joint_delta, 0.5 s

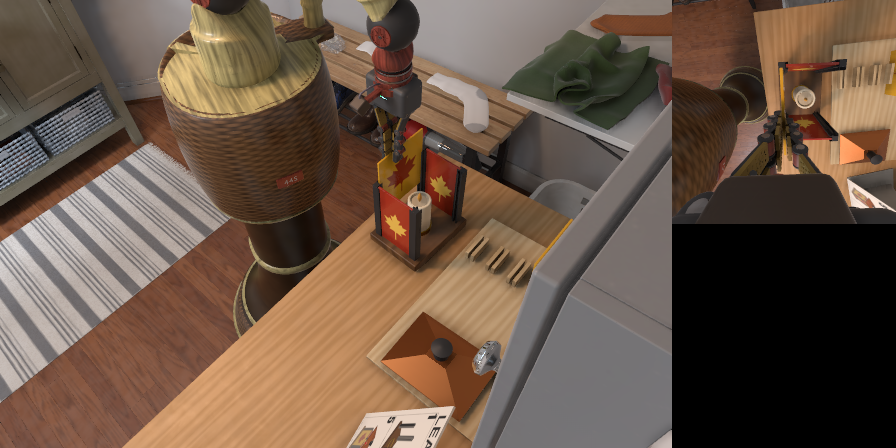R joints -33 -4 47 117 2 20 -76, 318 193 237, -2 0 -100, 95 30 -1, 3. Torso joints 381. Camera 973 -172 956, -60 20 -78, 44 89 -10

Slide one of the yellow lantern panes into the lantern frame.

R500562551463513419487497
